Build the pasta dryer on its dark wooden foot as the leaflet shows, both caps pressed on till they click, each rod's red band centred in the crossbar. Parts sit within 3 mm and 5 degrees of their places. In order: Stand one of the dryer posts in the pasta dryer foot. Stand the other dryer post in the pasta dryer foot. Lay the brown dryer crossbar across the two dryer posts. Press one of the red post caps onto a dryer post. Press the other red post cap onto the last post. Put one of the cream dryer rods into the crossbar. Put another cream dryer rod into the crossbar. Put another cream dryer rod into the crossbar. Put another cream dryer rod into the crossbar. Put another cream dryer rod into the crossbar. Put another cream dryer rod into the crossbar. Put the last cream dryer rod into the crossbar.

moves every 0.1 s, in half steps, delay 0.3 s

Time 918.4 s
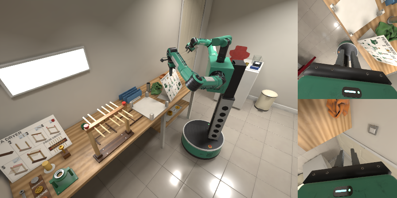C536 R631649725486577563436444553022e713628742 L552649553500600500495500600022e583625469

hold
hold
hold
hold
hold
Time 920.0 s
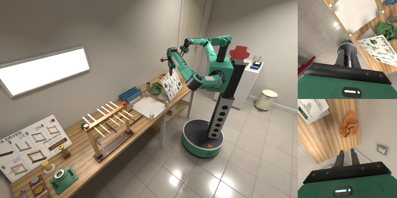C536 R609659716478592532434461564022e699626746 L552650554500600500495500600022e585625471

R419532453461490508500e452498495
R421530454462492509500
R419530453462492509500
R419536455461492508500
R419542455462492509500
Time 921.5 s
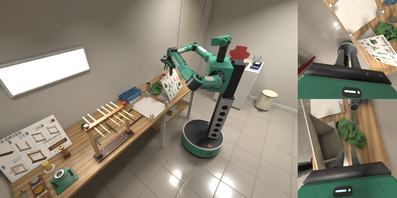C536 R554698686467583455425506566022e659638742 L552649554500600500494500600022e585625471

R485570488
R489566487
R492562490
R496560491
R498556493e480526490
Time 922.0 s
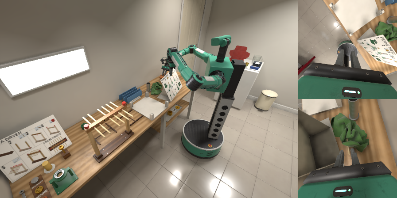C536 R548719682467583454425506566022e649647739 L552649554500600500494500600022e585625471

R500556494e480526490
R498552491e478526488
R500550492e484528491
R502544494e488526493
R501532496e489520493
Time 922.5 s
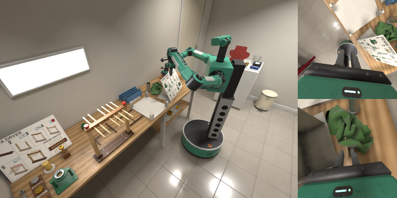C536 R546734680467582454425506566022e645652738 L552649554500600500495500600022e585625471

R503522497e489514493
R502508499
hold
hold
hold
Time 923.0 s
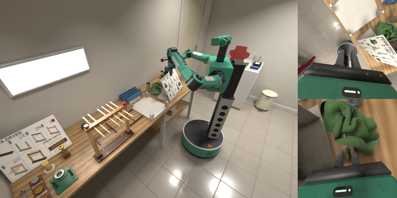C536 R546744679467582454425506566022e642658736 L552649554500600500495500600022e585625471

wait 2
R503508497
R505520491500500500503
R505528489
R505528491500502500500
R503526495
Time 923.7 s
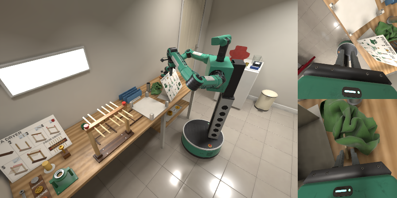C536 R546745679466582455425506566022e642658736 L552649554500600500494500600022e585624471

R505522497
R504512499
hold
hold
R502498499500500500475
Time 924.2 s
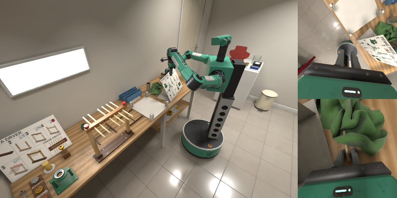C536 R547753677466582455426506567025e640662735 L552649554500600500495500600022e585624471

hold
hold
hold
hold
hold
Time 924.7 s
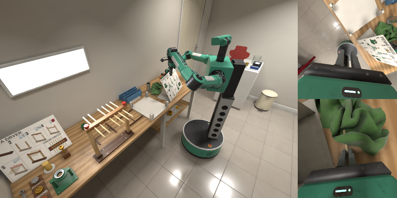C536 R547753677466582455426506567009e640662735 L552649554500600500495500600022e585624471

R499484502
R497470503499498502500e498486499
R497456503499496502500
R499450502500494500500
R501444502500494500500
R503436503500492500500
R505432503500490500500
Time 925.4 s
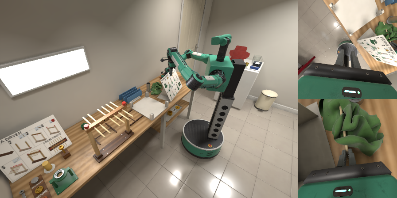C536 R546747677466582454424506565009e641659735 L552649554500600500495500600022e585624470

R508428502498488499500e509474505 Le499500504
R512426501498488499500
R516422502500488500500
R518420503500490500500
R517418505500490500500e517470507
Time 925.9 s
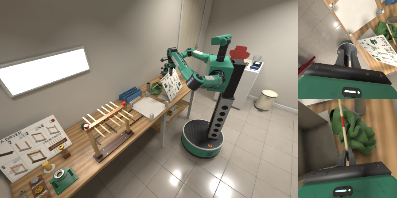C536 R547730678471582451419506558009e644653737 L552649554500600500495500600022e585624470

R521418508500490500500e515466504
R523416508500490500500
R524414511500492500500
R525412513498492499500
R532410513499492498500e523470506
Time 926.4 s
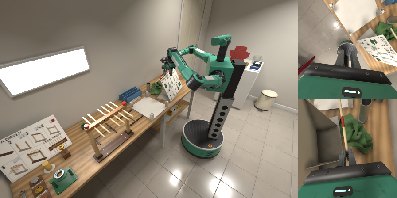C536 R552707680476582449414506550009e651644740 L552650554500600500495500600022e585624471

R534410511500492500500e525470507
R537410510500490500500e526470505
R539410508500488500500e520472501
R536408497500484500500
R532406482502480501500
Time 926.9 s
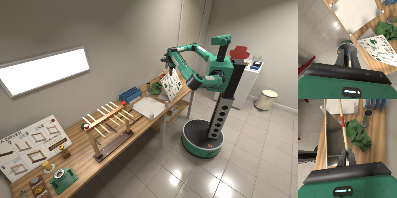C536 R559687683479582447410506544009e658638742 L552649554500600500495500600022e585624471

R524412457504478499500
R515414436504476501500e466456474
R511418422504478501500
R511418420504478501500
R511422420502480501500
